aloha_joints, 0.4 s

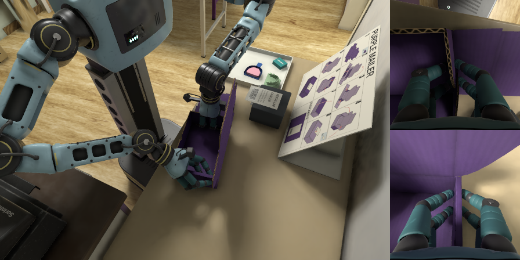R joints 40 70 -79 127 3 -41 156, 466 -183 844, 73 28 -63, 41 -91 7, 8, tips 19 -9 130, 19 15 131, -19 14 131, -19 -10 131. L joints 81 19 -107 107 75 -75 22, 351 10 819, 0 1 -100, -35 94 1, 0, tips 19 4 131, 19 -9 127, -19 -3 126, -19 9 129. Torso joints 693. Base. Camera 647 -416 1535, -37 42 -83, 79 61 -5
[1.406, 0.324, -1.863, 1.861, 1.317, -1.301, 0.378, 0.00, 0.019, 0.004, 0.131, 0.019, -0.009, 0.127, -0.019, -0.003, 0.126, -0.019, 0.009, 0.129, 0.700, 1.213, -1.386, 2.210, 0.058, -0.714, 2.715, 0.07, 0.019, -0.009, 0.130, 0.019, 0.015, 0.131, -0.019, 0.014, 0.131, -0.019, -0.010, 0.131, 0.693, 0.000, 0.000, 0.000]

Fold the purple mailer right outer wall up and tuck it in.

[1.400, 0.326, -1.863, 1.852, 1.316, -1.290, 0.367, 0.00, 0.019, -0.018, 0.119, 0.019, 0.027, 0.093, -0.019, 0.026, 0.099, -0.020, -0.016, 0.116, 0.605, 1.197, -1.368, 2.151, -0.130, -0.629, 2.902, 0.00, 0.019, -0.009, 0.130, 0.019, 0.002, 0.126, -0.019, 0.012, 0.130, -0.019, -0.002, 0.128, 0.692, 0.000, 0.000, 0.000]
